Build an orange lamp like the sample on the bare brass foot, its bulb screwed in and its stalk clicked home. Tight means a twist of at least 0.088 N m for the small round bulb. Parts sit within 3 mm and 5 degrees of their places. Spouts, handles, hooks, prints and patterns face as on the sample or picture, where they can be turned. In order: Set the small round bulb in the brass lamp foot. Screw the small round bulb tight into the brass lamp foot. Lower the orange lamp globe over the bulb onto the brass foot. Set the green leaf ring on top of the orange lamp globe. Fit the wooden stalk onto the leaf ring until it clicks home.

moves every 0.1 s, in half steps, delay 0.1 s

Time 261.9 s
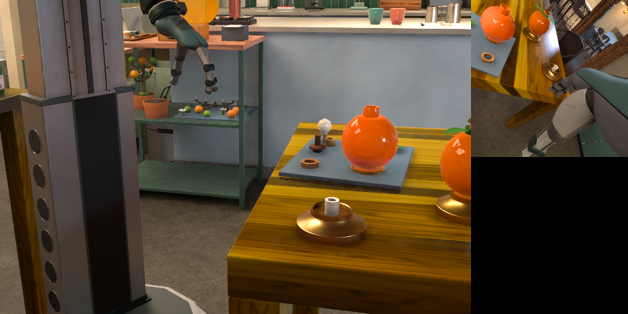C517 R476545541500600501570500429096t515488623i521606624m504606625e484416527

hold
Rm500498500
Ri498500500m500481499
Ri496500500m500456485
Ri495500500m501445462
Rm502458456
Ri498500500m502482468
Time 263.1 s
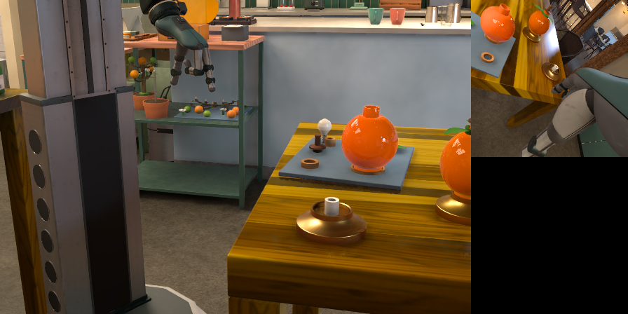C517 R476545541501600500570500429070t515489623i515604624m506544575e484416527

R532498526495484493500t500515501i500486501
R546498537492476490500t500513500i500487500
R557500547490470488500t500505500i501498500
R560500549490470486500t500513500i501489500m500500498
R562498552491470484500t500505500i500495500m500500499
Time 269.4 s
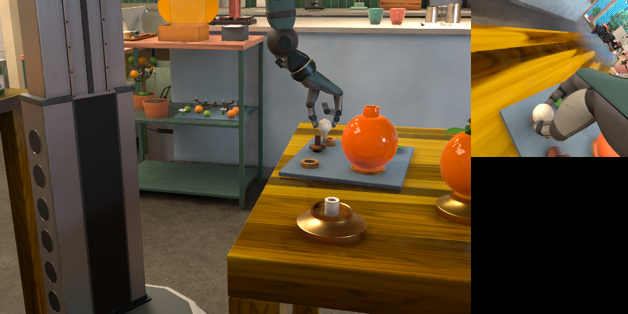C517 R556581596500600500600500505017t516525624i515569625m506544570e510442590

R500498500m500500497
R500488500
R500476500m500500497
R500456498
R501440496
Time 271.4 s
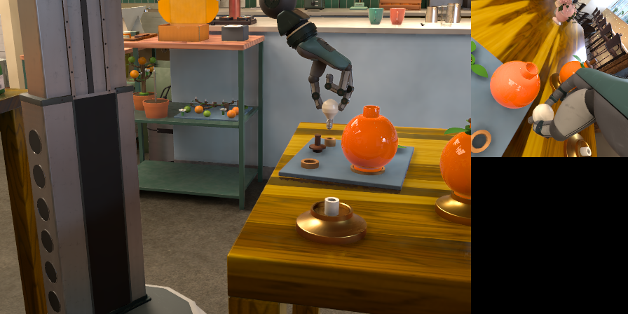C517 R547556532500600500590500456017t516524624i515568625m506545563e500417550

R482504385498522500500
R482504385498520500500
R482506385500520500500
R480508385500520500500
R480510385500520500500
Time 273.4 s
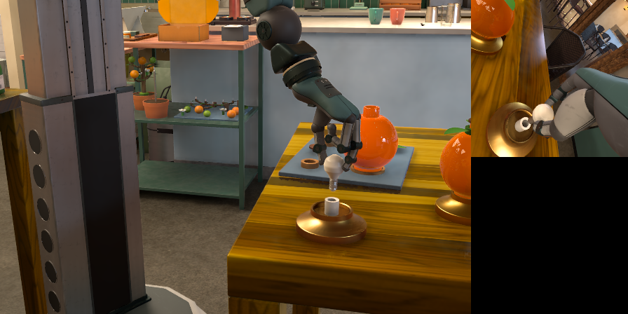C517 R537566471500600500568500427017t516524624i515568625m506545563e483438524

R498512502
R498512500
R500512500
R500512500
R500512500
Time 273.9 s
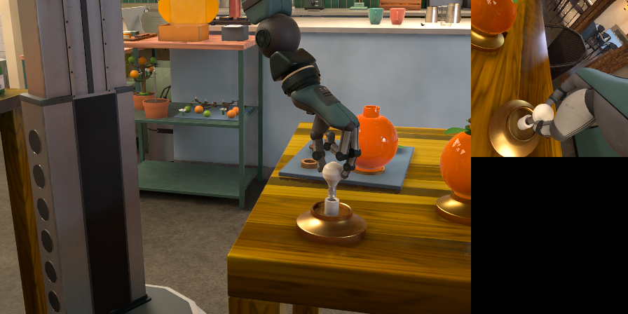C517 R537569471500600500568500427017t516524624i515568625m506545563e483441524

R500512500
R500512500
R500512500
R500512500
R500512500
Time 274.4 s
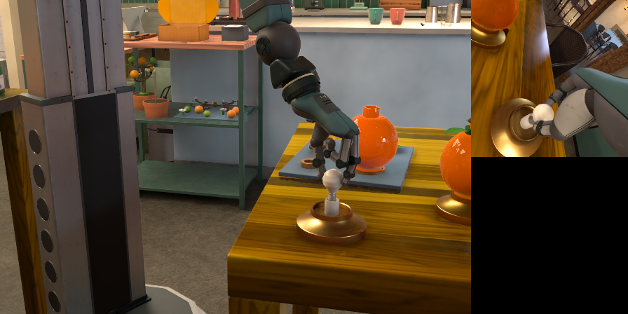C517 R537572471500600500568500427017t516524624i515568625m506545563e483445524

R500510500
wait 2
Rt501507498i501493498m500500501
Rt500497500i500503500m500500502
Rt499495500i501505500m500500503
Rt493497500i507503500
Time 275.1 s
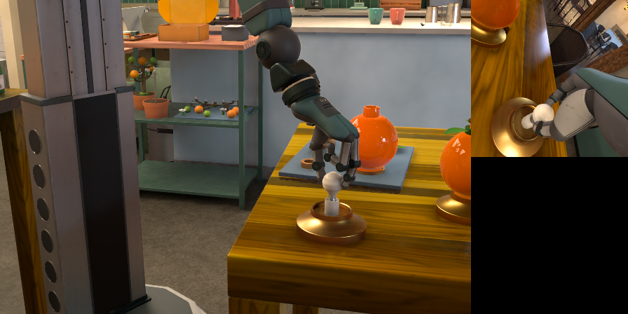C517 R537574471500600500568500427019t516523624i515569625m506545564e483446524

Rt486502500i513499500m500500502
Rt482507500i516493500m500500502
Rt486509500i512492500
Rt496510500i505491500m500500502
Rt505512500i497489499
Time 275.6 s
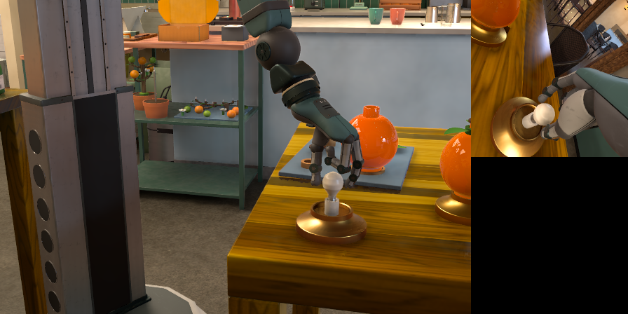C517 R537574471500600500568500427015t497525625i533566625m506545567e483447524

Rt510513499i493488497
Rt511508500
Ri494492497
Rt511506499i493493497m500500501
Rt512507499i492493497
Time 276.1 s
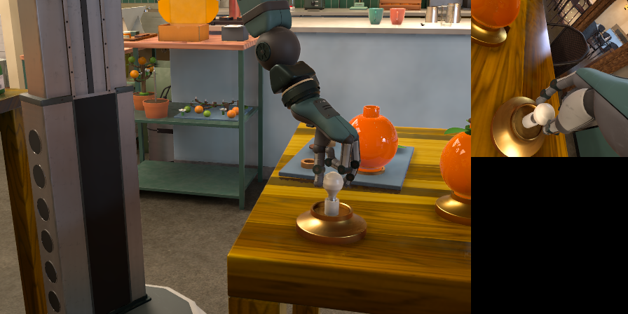C517 R537574471500600500568500427008t500530625i531561625m506545568e483447524

Rt513508498i491493497
Rt513509497i491492496
Rt513510497i492491497
Rt512512497i493489497
Rt510512497i496489497
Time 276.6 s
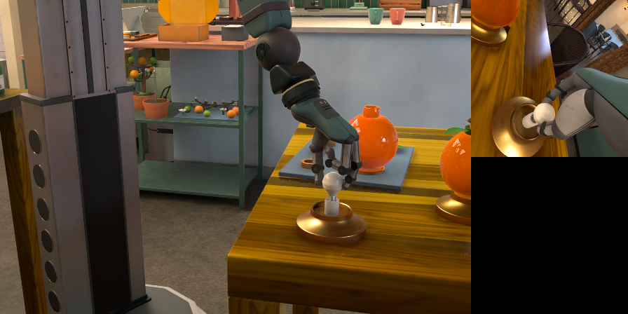C517 R537574471500600500568500427016t510525625i520567625m506545569e483447524

Rt505500500i497501500
Rt503497500i499503500
Rt501496500i499504500
Rt496497499i503503499
Rt488500500i511500500
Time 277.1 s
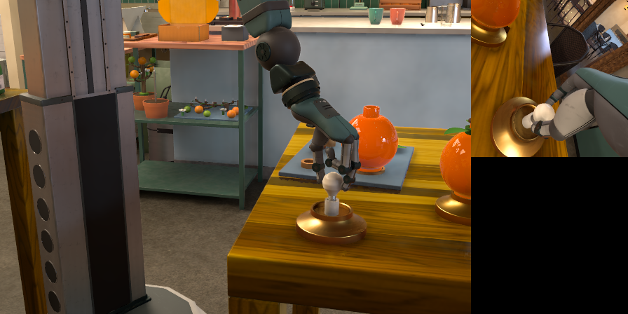C517 R537574471500600500568500427021t517521625i514571626m506545569e483447524

Rt482505500i517495500
Rt482509500i516492500
Rt490510500i508491500
Rt500511500i500490499
Rt508513499i494488497
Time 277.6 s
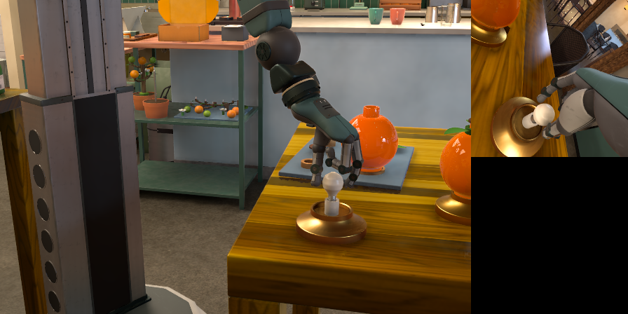C517 R537574471500600500568500427013t496527625i533565625m506545569e483447524

Rt510512499i494489497
Rt511507500i494492498
Rt511506500
Rt512506499i492493497
Rt513507498i492493496
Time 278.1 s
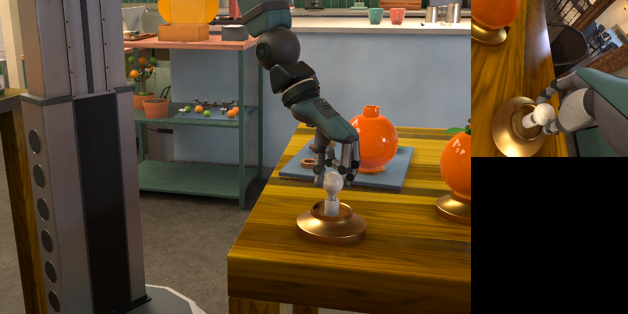C517 R537574471500600500568500427008t500530625i531562626m506545569e483447524

Rt514508497i491493496
Rt514510497i492492497
Rt513511497i492490497
Rt511512497
Rt509513497
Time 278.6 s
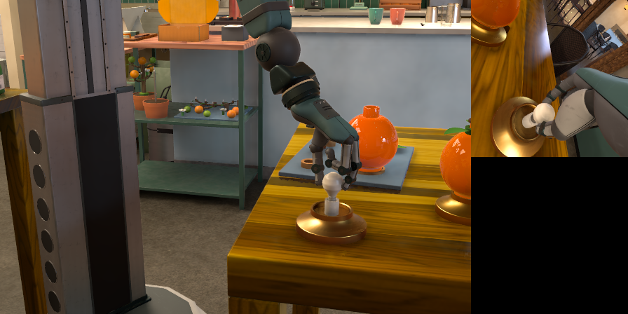C517 R537574471500600500568500427017t511524625i519568625m506545569e483447524

Rt504498499i498502500
Rt502496499i498505500
Rt499496500i500505500
Rt491498500i507502500
Rt484503500i516497500
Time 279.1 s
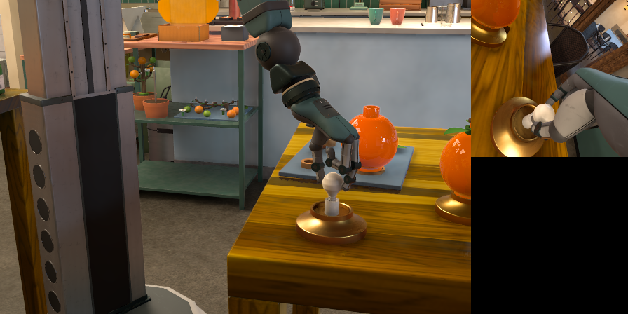C517 R537574472500600500568500427023t517521624i514572625m506545569e483447524

Rt481508500i518492500
Rt487510500i512491500
Rt496511500i503490499
Rt506512500i496488498
Rt510512499i493488497
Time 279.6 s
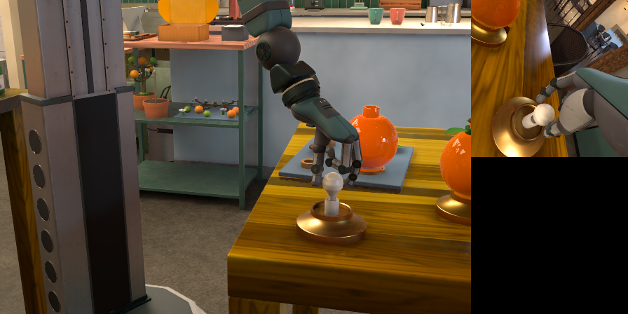C517 R537574472500600500568500427010t496529625i534563625m506545569e483447524

Rt511508500i494492498
Rt511507500i494492498
Rt511507499i493493497
Rt512507498i492493496
Rt513508497i491493496
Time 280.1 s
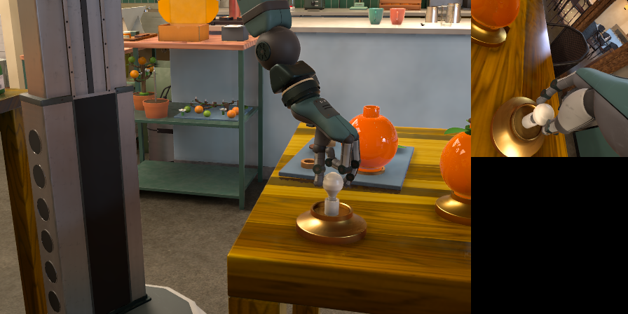C517 R537574471500600500568500427009t501529625i530562626m506545569e483447524

Rt514509497i491492496
Rt514510497i492491497
Rt512512497i493489497
hold
Rt504500500i497501500
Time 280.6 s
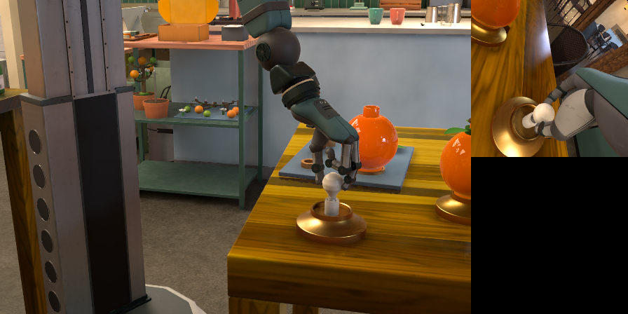C517 R537574471500600500568500427018t513524625i517568625m506545569e483447524

R500498500t502496499i499504500
Rt501496500
Rt495497500i505502500
Rt487501500i513499500
Rt481507500i518494500
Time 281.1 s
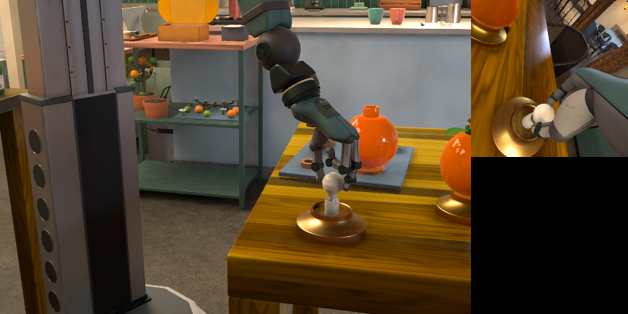C517 R537574471500600500568500427024t516520625i515572625m506545569e483447524

Rt483509500i515492500
Rt492510500i507491500
Rt502512500i498489499
Rt509513499i493487497
Rt511508500
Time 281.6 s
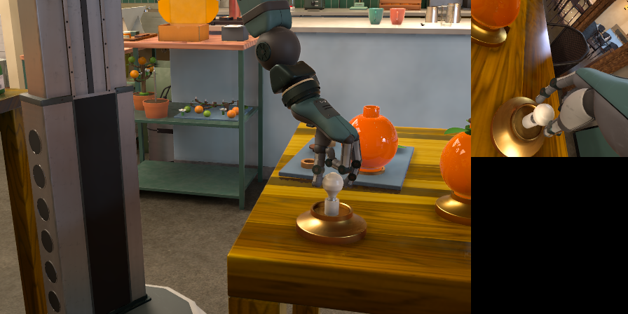C517 R537574471500600500568500427008t497530625i533562625m506545569e483447524

Rt511507500i494492498
Rt511506499i493493497
Rt512507499i492493497
Rt513508498i492493496
Rt514509497i492492496
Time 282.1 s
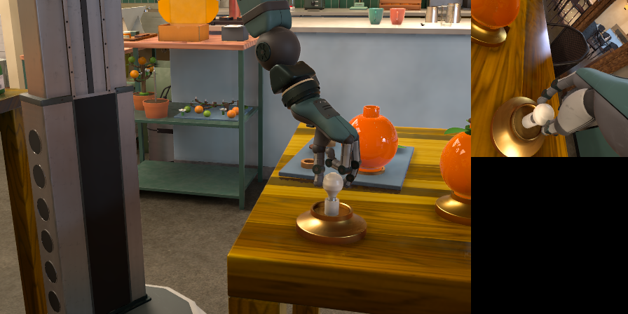C517 R537574471500600500568500427012t502528625i528564626m506545569e483447524

Rt514510497i492491497
Rt513511497i492490497
Rt511512497
Rt506500500i496500500
Rt503498500i498503500
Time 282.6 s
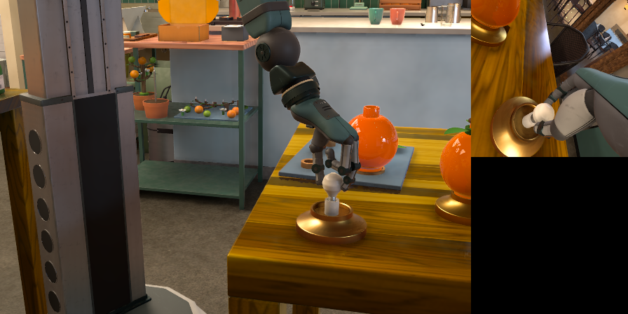C517 R537575471500600500568500427018t514524625i516568625m506545569e483447524

Rt502496500i499504500
Rt498497499i502503499
Rt490499500i509501500
Rt483504500i516496500
Rt481509500i517492500
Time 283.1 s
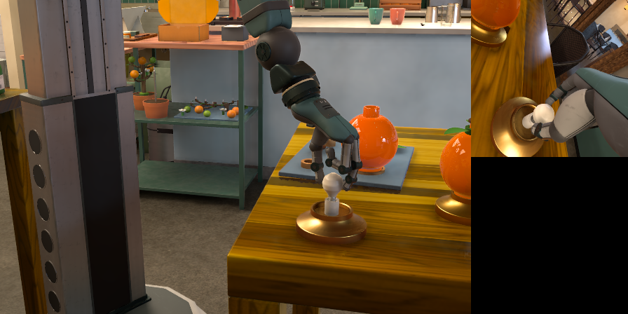C517 R537574471500600500568500427024t514520625i518572625m506545569e483447524

Rt488510500i510491500
Rt499511499i502490499
Rt507513499i495488498
Rt510512499i493488497
R500500500t511507500i494491498
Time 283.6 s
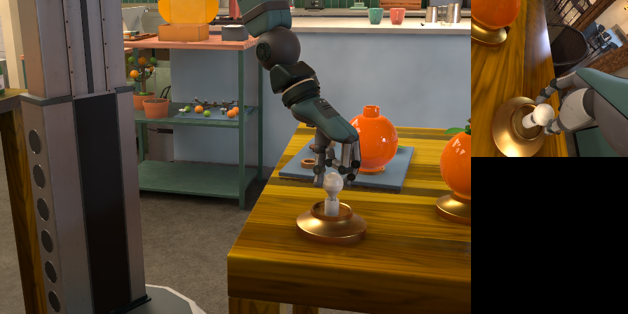C517 R537574471500600500568500427007t498531625i533561625m506545569e483447524

Ri493492498
Rt512506499i493493497
Rt513507498i492493496
Rt513508497i491492496
Rt514510497i491492496
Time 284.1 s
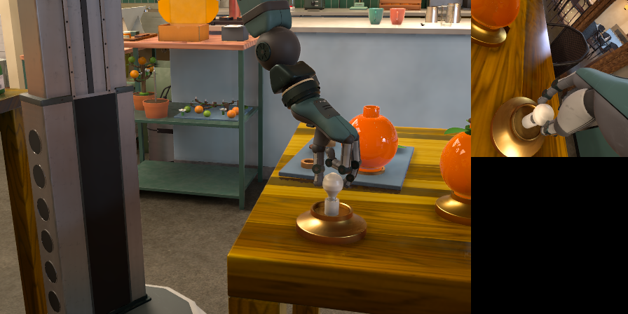C517 R537574471500600500568500427012t503527625i528564626m506545569e483447524

Rt513511497i492490497
Rt511512497i494489497
Rt509513497
Rt504499500i498501500
Rt502496500i499504500
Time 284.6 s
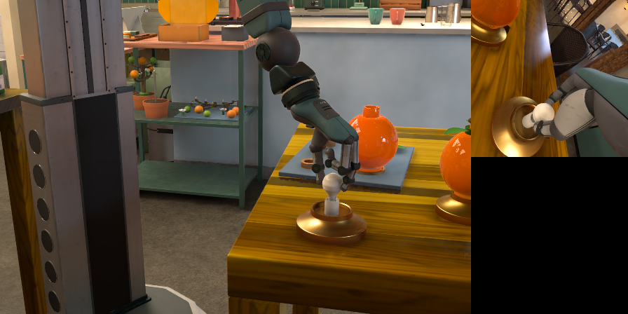C517 R537574471500600500568500427018t515524625i515569625m506545569e483447524

Rt500496500i500504500
Rt493498500i506502500
Rt485502500i514498500
Rt481507500i518493500
Rt485509500i513491500
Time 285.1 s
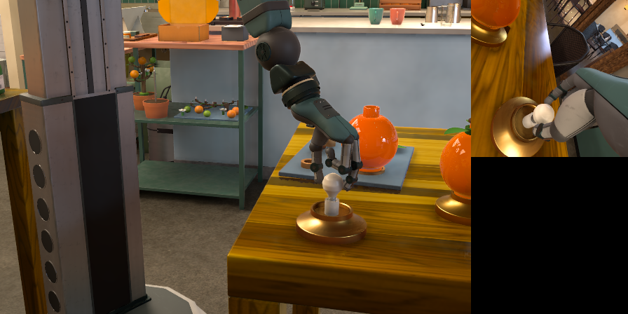C517 R537574472500600500568500427023t510520625i521572626m506545569e483447524

Rt495510499i505491499
Rt504512499i497489498
Rt509513499i493488497
Rt511508500i494491498
Rt511507500i494492498
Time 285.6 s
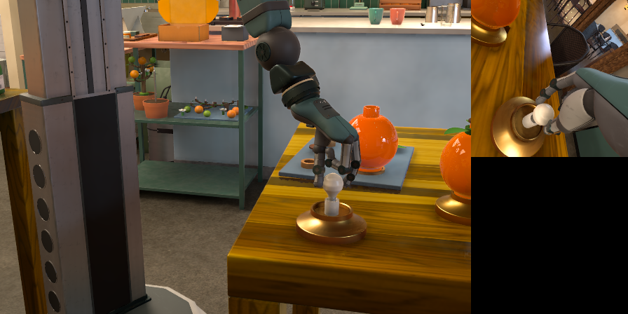C517 R537574471500600500568500427006t498532624i532561625m506545569e483447524

Rt511506499i493493497
R500502500t512507499i492493497
Rt513508498i492493497
Rt514509498i492492497
Rt513510497i492491497
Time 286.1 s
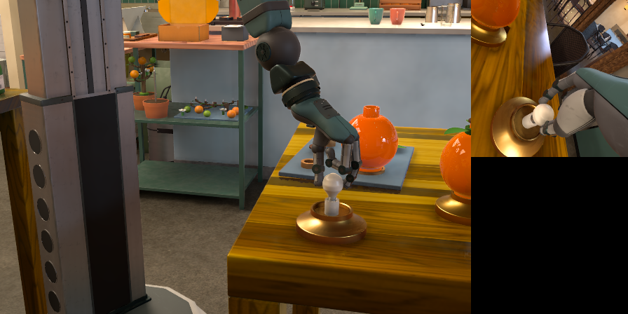C517 R537574471500600500568500427013t504527625i526565626m506545569e483447524

Rt512512497i492490497
Rt510513497
Rt505500499i497501499
Rt503497499i499503500
Rt501496499i499504500
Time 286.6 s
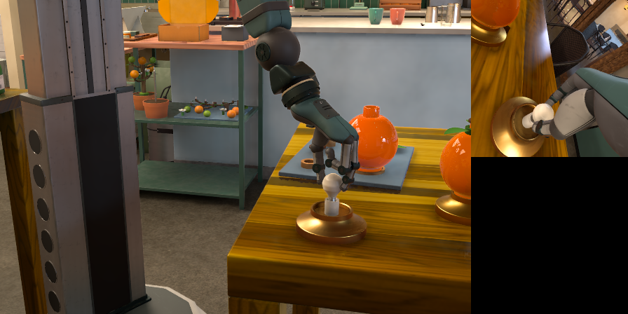C517 R537574471500600500568500427018t516523625i514569625m506545569e483447524

Rt496497500i503503500
Rt488500500i511500500
Rt482505500i518495500
Rt482509500i516492500
Rt490510500i509491499
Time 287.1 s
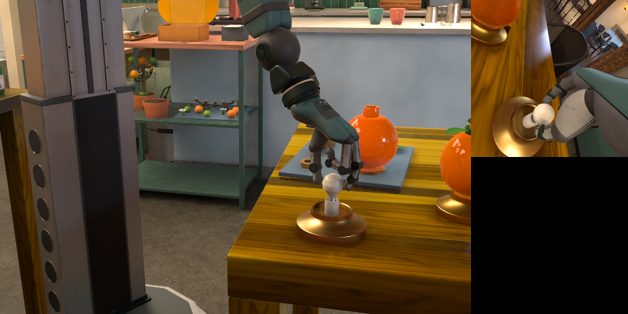C517 R537574471500600500568500427022t506521625i525571626m506545569e483447524

Rt501511500i500489499
Rt508513499i494488497
Rt510512499i493488497
Rt511507500i494492498
Rt511506500i493493498
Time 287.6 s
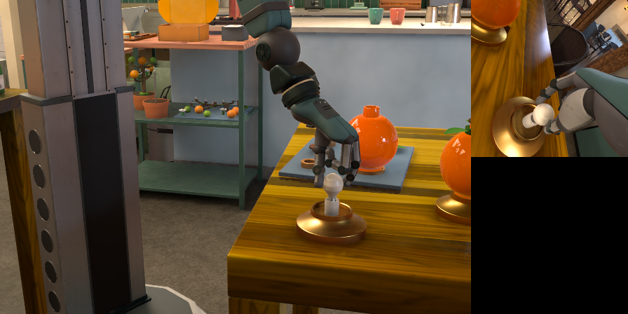C517 R537574471500600500568500427006t498532624i532561625m506545569e483447524

Rt512506499i492493497
Rt513507498i492493496
Rt513508497i491492496
Rt514510497i492491497
Rt513511497i492490497
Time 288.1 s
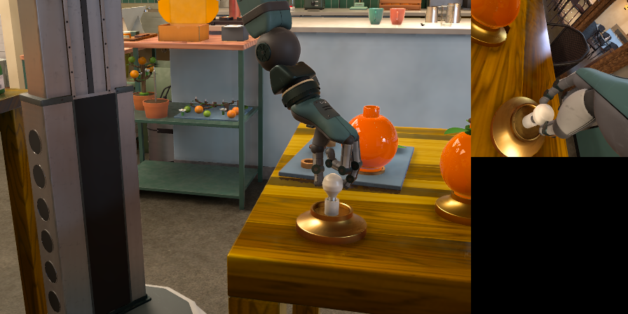C517 R537574471500600500568500427015t505526625i525566625m506545569e483447524

Rt511513497
Rt508513497i497488497
Rt503499500i498502500
Rt502496500i499505500
Rt499496500i501504500
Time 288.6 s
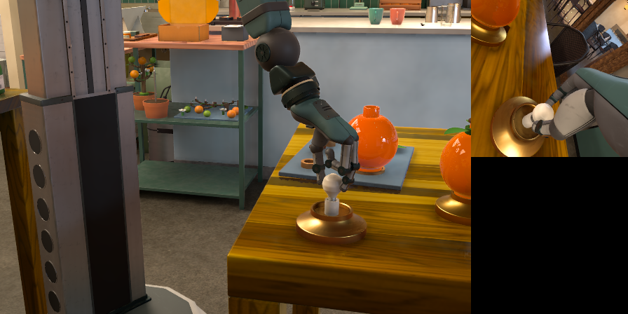C517 R537575471500600500568500427018t517523625i515569625m506545569e483447524

Rt492498500i508502500
Rt483503500i515497500
Rt481508500i518492500
Rt486510499i512491499
Rt496511499i503490499
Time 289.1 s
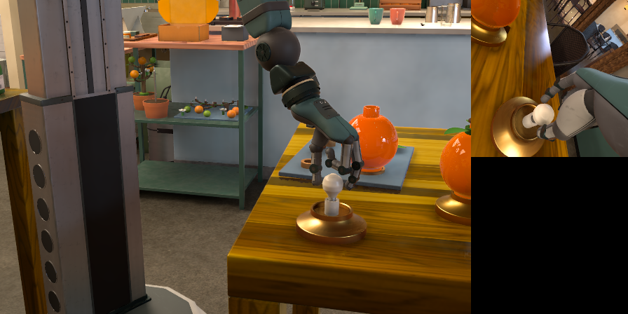C517 R537574471500600500568500427020t502523625i529570626m506545569e483447524

Rt506512499i496489498
Rt510512499i493488497
Rt511507500i494492498
Ri494492498
Rt511506499i493493497
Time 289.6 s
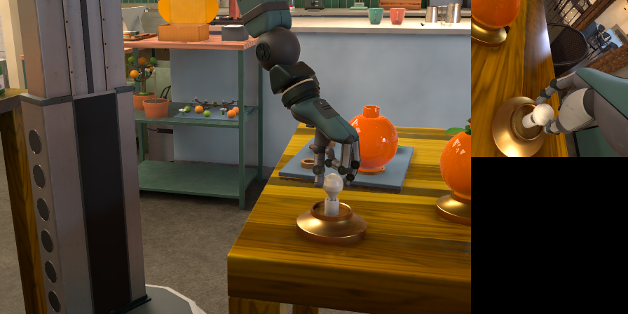C517 R537574471500600500568500427006t499532624i532561625m506545569e483447524

Rt512507499i492493497
Rt513507498i491493497
Rt514509498i491492497
Rt514510497i492491497
Rt512512497i493490497
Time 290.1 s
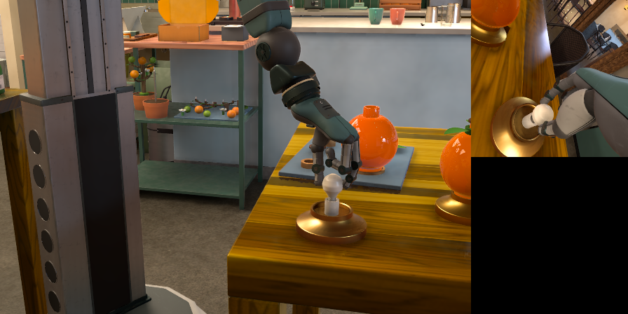C517 R537574471500600500568500427015t507525625i523566626m506545569e483447524

hold
Rt504499500i497501500
Rt502496499i499504500
Ri500504500
R500502500t495497500i505503500
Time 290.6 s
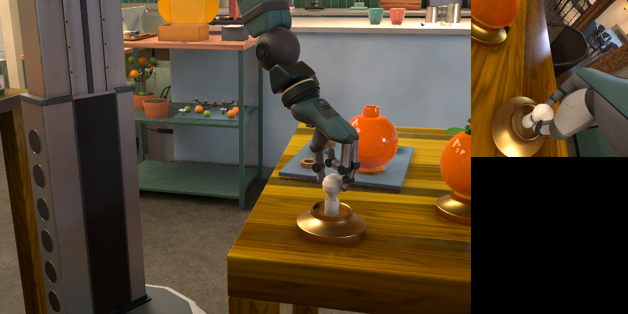C517 R537574471500600500568500427020t517523625i514570626m506545569e483447524

Rt486501500i512499500
Rt481506500i518494500
Rt483509500i515492500
Rt492510500i507491499
Rt502511500i498489498
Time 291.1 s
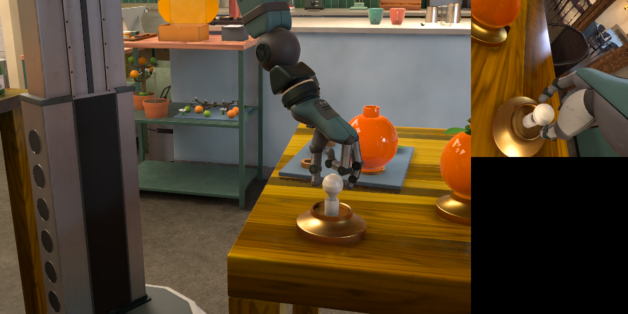C517 R537575471500600500568500427017t499525625i532567626m506545569e483447524

Rt509513499i493487497
Rt511508500i494491498
Rt511507500i494492498
Rt511506499i493493497
Rt512507499i493493497
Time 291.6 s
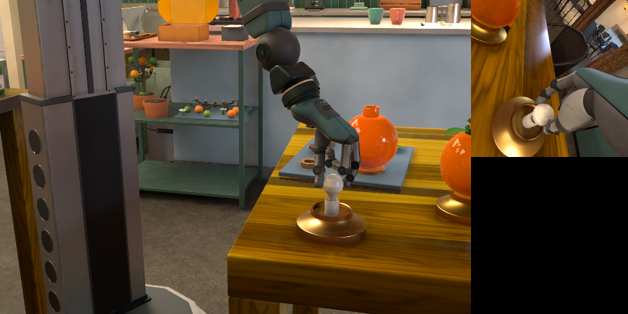C517 R537574471500600500568500427007t499531625i531561625m506545569e483447524

Rt513507498i492493497
Rt513509498i491492497
Rt514510497i492491497
Rt513511497i493490497
Ri495489497
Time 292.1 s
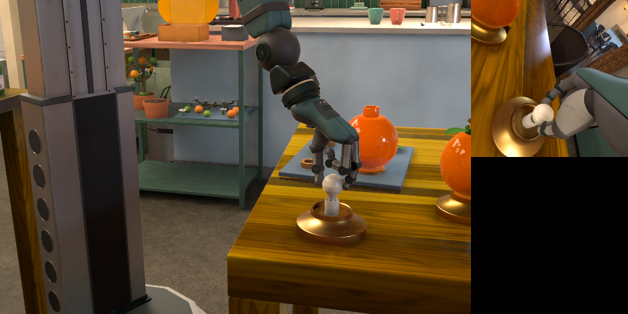C517 R537574471500600500568500427016t509525625i521567626m506545569e483447524

Rt506500499i496500499
Rt503498500i498503500
Rt502496500i499504500
Rt498497500i502503500
Rt489499500i509501500
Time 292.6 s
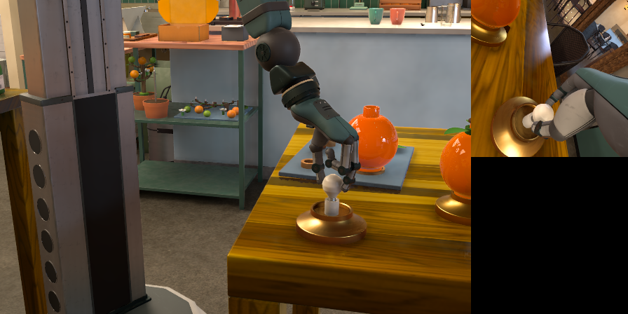C517 R537575471500600500568500427021t517522625i514571626m506545569e483447524

Rt482504500i516496500
Rt481508500i517492500
Rt489510499i511491499
Rt499511500i502490499
Rt507512500i495488498
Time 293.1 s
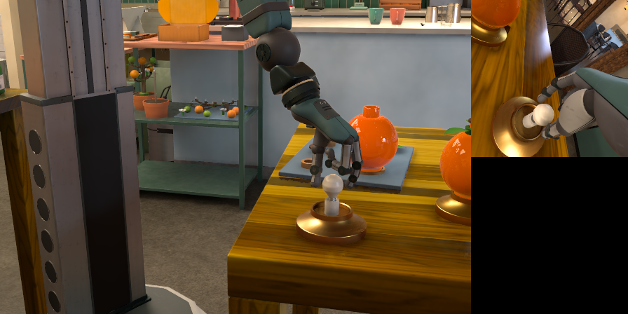C517 R537575471500600500568500427014t497526625i533566626m506545569e483447524

Rt510512499i493488497
Rt511507500i494492498
Rt511506499i494493497
Rt511506499i492493497
Rt512507498i492493496
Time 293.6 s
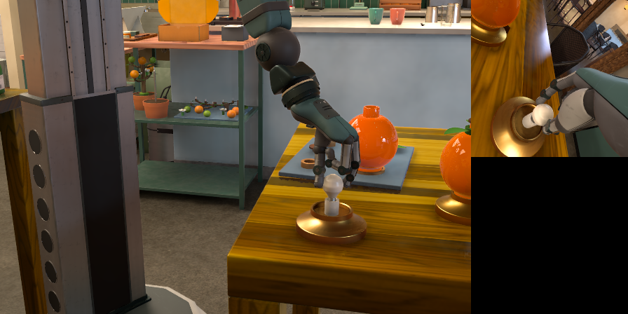C517 R537574471500600500568500427008t500530625i531561625m506545569e483447524

Rt513508498i491493497
Rt514509498i492492497
Rt513511497i492491497
Rt512512497i494489497
hold
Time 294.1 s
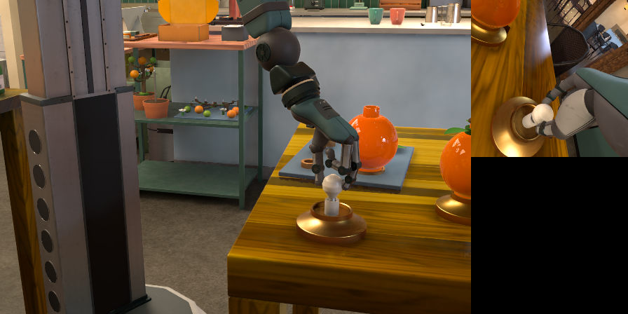C517 R537574471500600500568500427017t511524625i520567626m506545569e483447524

Rt503499499i497502500
Rt501495500i498504500
Rt500495500i500504500
Rt493497500i506502500
Rt485502500i514498500
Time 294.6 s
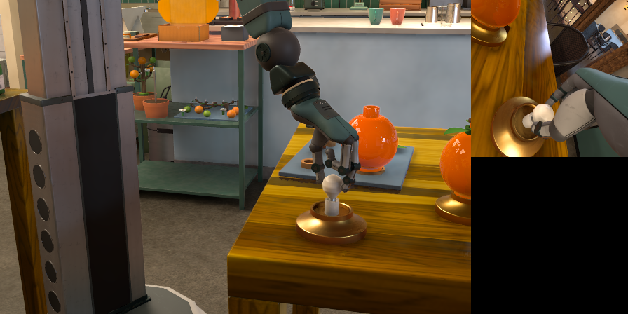C517 R537575471500600500568500427022t517521625i514572626m506545569e483447524

Rt481507500i518493500
Rt485510500i513491500
R500500500t494511499i505491499
Rt504512499i497489498
Rt509513499i493488497
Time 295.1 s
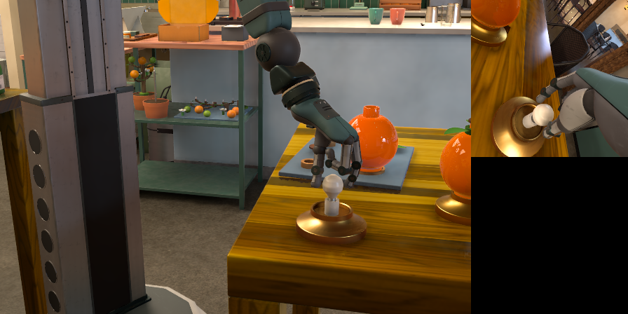C517 R537575471500600500568500427011t496528625i533564626m506545569e483447524

Rt511507500i494491498
hold
Rt511506499i493493497
Rt512506499i492493497
Rt513507498i491493496
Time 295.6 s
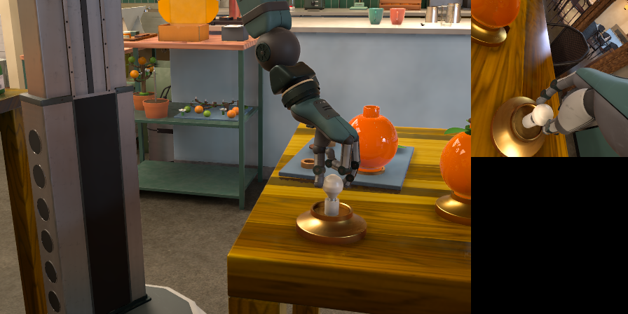C517 R537574471500600500568500427008t500530625i530562626m506545569e483447524

Rt514508498i492492497
Rt513510497i492491497
Rt512511497i493490497
Rt510512497
Rt505499500i497501500
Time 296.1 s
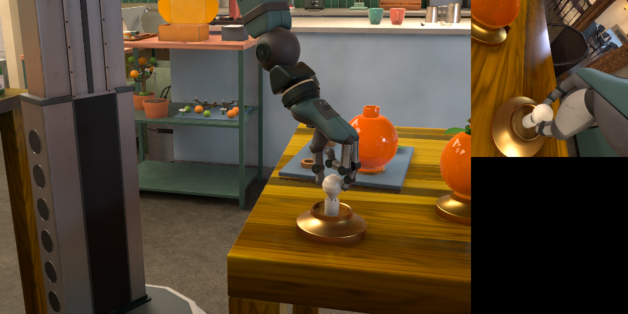C517 R537575471500600500568500427017t512525625i517568626m506545569e483447524

Rt503497500i499504500
Rt501495500i499505500
Rt496496500i503503500
Rt488500500i511500500
Rt482505500i517494500
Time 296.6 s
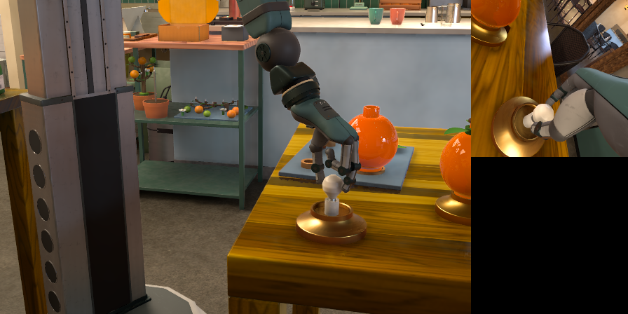C517 R537575472500600500568500427023t516520625i515573626m506545569e483447524

Rt482509499i516491499
Rt490510499i509491499
Rt500511500i500490499
Rt508512500i494488498
Rt510511499i493489497
